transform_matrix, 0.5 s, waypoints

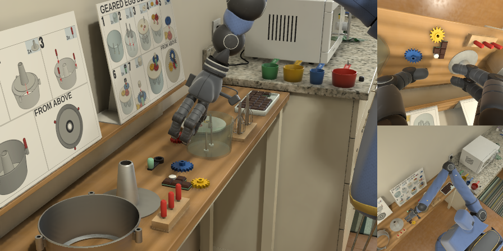R 547 297 115, 30 30 -90, -22 94 24, 47, tips 0 -36 159, 15 34 160, -15 34 160. Base. Camera -71 1385 638, 45 -81 -36, -87 -48 0
matrix: -0.929 -0.219 0.299 0.547 -0.125 0.945 0.303 0.297 -0.349 0.244 -0.905 0.115; gripper: 0.047; thumb: 0.000 -0.036 0.159; index: 0.015 0.034 0.160; middle: -0.015 0.034 0.160
base: 0.000 0.000 0.000

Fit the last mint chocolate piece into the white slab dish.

matrix: -0.993 -0.114 0.007 0.542 -0.114 0.993 -0.003 0.319 -0.006 -0.004 -1.000 0.035; gripper: 0.048
base: 0.000 0.000 -0.001
